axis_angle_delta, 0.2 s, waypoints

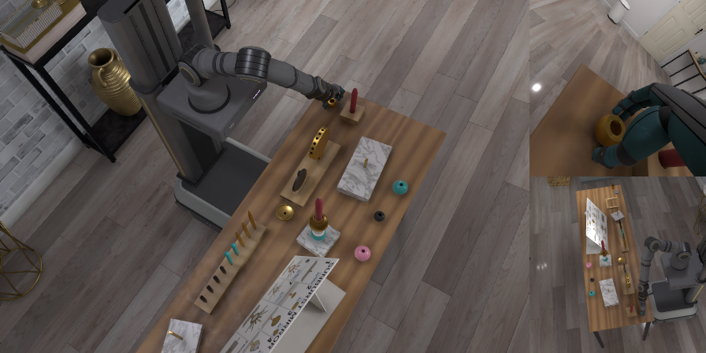R 388 281 757, 0 0 -100, 25 97 0, 49, tips 12 8 104, 18 70 105, 3 70 105. Base. Camera 851 -629 2103, -33 34 -88, 83 55 -10

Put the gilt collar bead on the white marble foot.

position: 0.0 0.0 0.0; gripper: 4.2; thumb: 0.0 0.5 0.0; index: 0.1 -0.2 0.0; middle: -0.1 -0.2 0.0
base: 0.0 0.0 0.0
